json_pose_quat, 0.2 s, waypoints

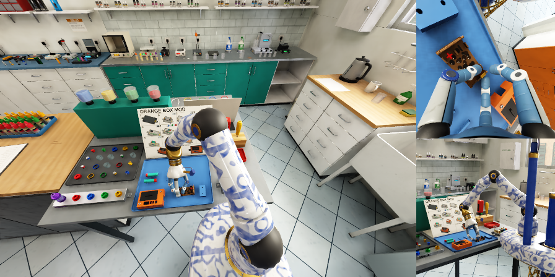R 304 262 31, -61 -2 -79, -43 85 31, 18, tips 0 -17 147, 15 8 147, -15 9 147. Base. Camera 19 144 717, 68 -6 -73, -9 -100 0
{"arm": {"position": [0.304, 0.262, 0.031], "rotation": [0.311, 0.264, -0.910, -0.080], "gripper": 0.018, "thumb": [0.000, -0.017, 0.147], "index": [0.015, 0.008, 0.147], "middle": [-0.015, 0.009, 0.147]}, "base": [0.000, 0.000, 0.000]}

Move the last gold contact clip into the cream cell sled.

{"arm": {"position": [0.304, 0.263, 0.030], "gripper": 0.014, "thumb": [0.000, -0.014, 0.147], "index": [0.013, 0.007, 0.147], "middle": [-0.012, 0.007, 0.147]}}
